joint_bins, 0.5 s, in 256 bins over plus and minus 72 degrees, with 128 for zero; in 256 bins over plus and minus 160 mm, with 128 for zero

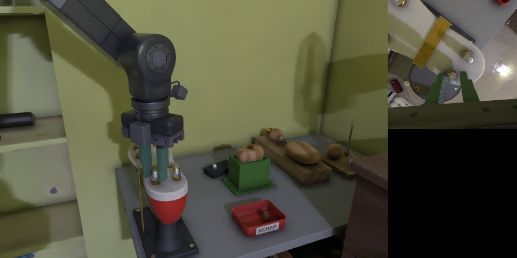R joints 16 29 105 0 46 159, 417 -170 194, 0 0 -100, 8 -100 0, 25. Torso joints 473. Camera 31 -525 479, 77 53 -35, 56 -83 -1

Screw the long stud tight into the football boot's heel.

128 128 128 127 128 24 59 128
